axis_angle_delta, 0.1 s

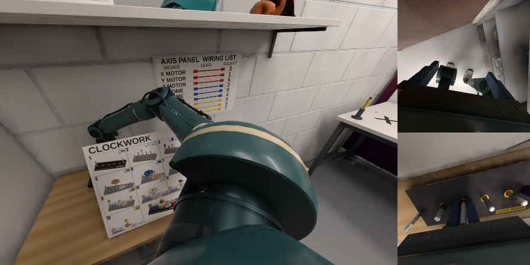R 554 -394 811, 0 0 -100, -76 -65 0, 15. L 292 112 665, 10 -6 -99, 13 -99 7, 110. Base. Head -72 34. Camera 56 -84 1311, 25 -79 -57, -95 -31 0

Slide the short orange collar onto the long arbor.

right position: 0.0 0.0 -0.2; rotation: 0.01 0.96 0.27 0.1; gripper: 0.0
left position: 0.0 0.0 0.0
head: 0.1 0.0
